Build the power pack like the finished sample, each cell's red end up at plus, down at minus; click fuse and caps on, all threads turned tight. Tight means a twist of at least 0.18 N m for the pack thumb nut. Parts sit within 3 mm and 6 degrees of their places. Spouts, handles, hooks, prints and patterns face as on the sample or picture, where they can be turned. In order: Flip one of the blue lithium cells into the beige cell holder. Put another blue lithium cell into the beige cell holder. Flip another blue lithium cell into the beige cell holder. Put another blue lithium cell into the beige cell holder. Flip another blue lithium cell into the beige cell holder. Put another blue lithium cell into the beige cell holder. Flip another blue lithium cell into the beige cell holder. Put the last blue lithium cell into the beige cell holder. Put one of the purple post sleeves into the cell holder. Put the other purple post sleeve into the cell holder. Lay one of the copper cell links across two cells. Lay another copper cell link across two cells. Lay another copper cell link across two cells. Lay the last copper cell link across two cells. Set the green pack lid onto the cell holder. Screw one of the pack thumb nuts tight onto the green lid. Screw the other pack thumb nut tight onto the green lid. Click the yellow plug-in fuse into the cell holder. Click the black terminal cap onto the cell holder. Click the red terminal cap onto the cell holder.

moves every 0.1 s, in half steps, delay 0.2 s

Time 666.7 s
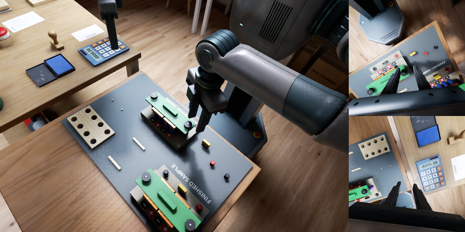C555 R457619408501600500469500595042e451549493 L530633336500600500544500410045e596562283

L552550485500452500500
L539568490500454500500
L527578492500466500500
L515578495500478500500e511546494
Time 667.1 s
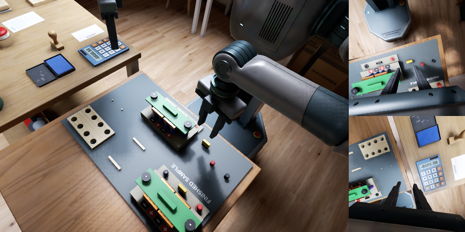C555 R457619408500600500469500595042e451549493 L539640334500600500565500424045e604566280

L507562498
L504544501
L501524501
L503514500
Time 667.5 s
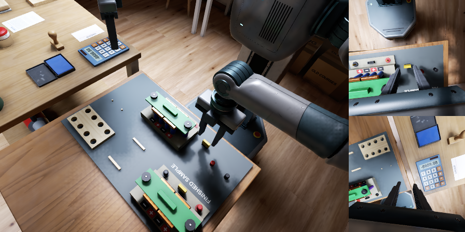C555 R457619408500600500469500595042e451549493 L540650333500600500572500431045e605572279

hold
hold
hold
L501498501
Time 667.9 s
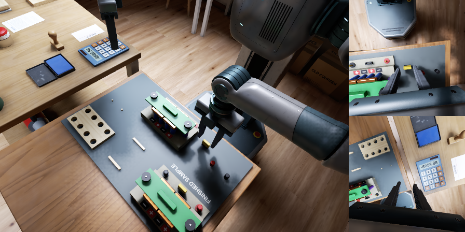C555 R457619408500600500469500595042e451549493 L540652333500600500572500431045e605573279

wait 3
L503506500501504501500
L504514498501506501500
L504524498
L504530498500504500500
L503530500
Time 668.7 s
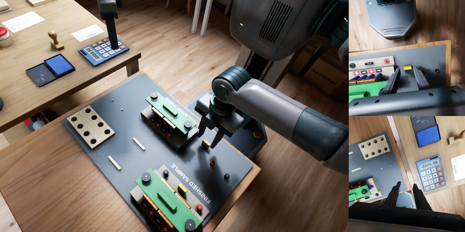C555 R457619408500600500469500595042e451549493 L541653333500600500571500430045e606575279

L501524501
L501516501
hold
hold
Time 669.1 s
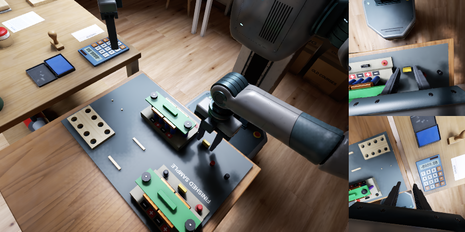C555 R457619408500600500469500595042e451549493 L541658333500600500570500429045e605577279

hold
L503498500500500500460
L503498500500500500460
L503498500500500500467
